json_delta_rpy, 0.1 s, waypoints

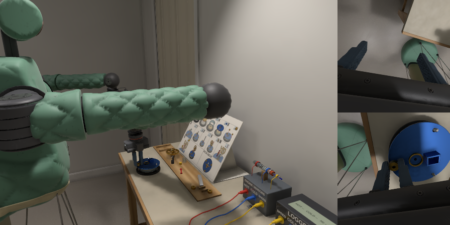R 483 173 53, 0 -1 -100, 99 11 0, 18. L 461 504 212, 0 0 -100, 0 -100 0, 100. Base. Camera 178 -965 615, 37 89 -26, 92 -40 -5

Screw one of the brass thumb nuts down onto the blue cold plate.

{"right": {"position": {"x": 0.0, "y": 0.2, "z": 0.0}, "rotation": {"roll": -0.1, "pitch": 0.0, "yaw": -40.3}, "grip": 0.00}, "left": {"position": {"x": 0.1, "y": 0.5, "z": -0.2}, "rotation": {"roll": 0.3, "pitch": 0.0, "yaw": 0.6}}}
